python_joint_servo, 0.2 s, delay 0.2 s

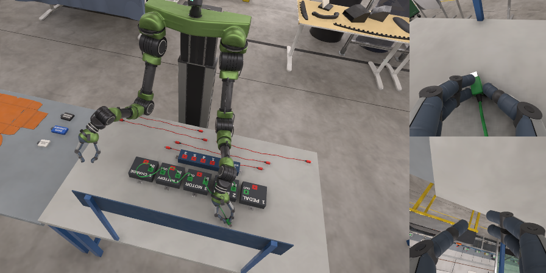R joints 13 19 108 -19 -62 -121, 710 -358 163, 68 11 -72, -43 86 -28, 27, tips 0 -23 146, 12 21 147, -12 21 146. L joints 12 25 76 23 -57 72, 777 384 19, 62 50 -60, 41 -86 -30, 12, tips 0 16 145, 12 -12 147, -12 -14 147. Torso joints 587. Base. Camera 1242 273 1203, -63 -8 -78, -22 97 8
right.servo_j([0.224, 0.340, 1.886, -0.323, -1.076, -2.115])
right.gripper.move(0.027)
right.move_thumb(0.000, -0.023, 0.146)
right.move_index(0.012, 0.021, 0.147)
right.move_middle(-0.012, 0.021, 0.146)
left.servo_j([0.210, 0.444, 1.321, 0.395, -0.986, 1.260])
left.gripper.move(0.012)
left.move_thumb(0.000, 0.016, 0.145)
left.move_index(0.012, -0.012, 0.147)
left.move_middle(-0.012, -0.014, 0.147)
torso.move(0.587)
base.move(0.000, 0.000, 0.000)

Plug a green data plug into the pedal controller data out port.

right.move_thumb(0.000, -0.023, 0.145)
left.servo_j([0.211, 0.445, 1.318, 0.395, -0.986, 1.259])
left.gripper.move(0.003)
left.move_thumb(0.000, 0.009, 0.144)
left.move_index(0.012, -0.006, 0.146)
left.move_middle(-0.012, -0.008, 0.146)
